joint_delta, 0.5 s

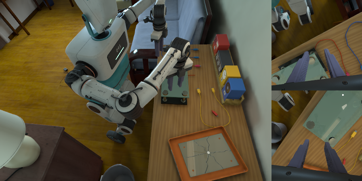R joints 98 16 -81 87 97 -102 119, 460 -32 196, 1 0 -100, 73 68 1, 44. L joints 116 57 -92 134 -67 94 -109, 303 204 197, 1 0 -100, 11 99 0, 44. Torso joints 300. Base. Camera 524 -527 861, -31 50 -81, 92 37 -12

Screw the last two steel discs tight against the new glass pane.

R501502502502505495501500 L503501503500508506500500 B500500500
